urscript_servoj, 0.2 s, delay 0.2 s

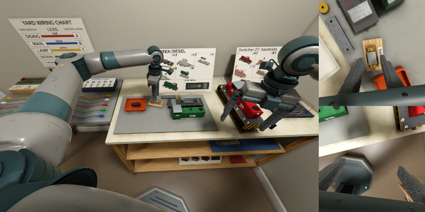R joints 99 44 -84 124 -78 96 -100, 486 -192 193, 0 0 -100, 0 -100 0, 128. L joints 86 40 -87 96 87 -91 -29, 637 228 75, 0 0 -100, -100 -8 0, 40. Torso joints 639. Camera 131 27 564, 65 23 -73, 33 -94 0
servoj([1.7313, 0.7751, -1.4738, 2.1614, -1.3599, 1.6794, -1.7377]) # right
rq_move(0) # right
servoj([1.5087, 0.6990, -1.5255, 1.6826, 1.5214, -1.5802, -0.5117]) # left
rq_move(175) # left
set_torso([0.639])

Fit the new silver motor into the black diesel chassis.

servoj([1.4646, 0.6969, -1.5379, 1.6751, 1.4845, -1.5439, -0.5245]) # left
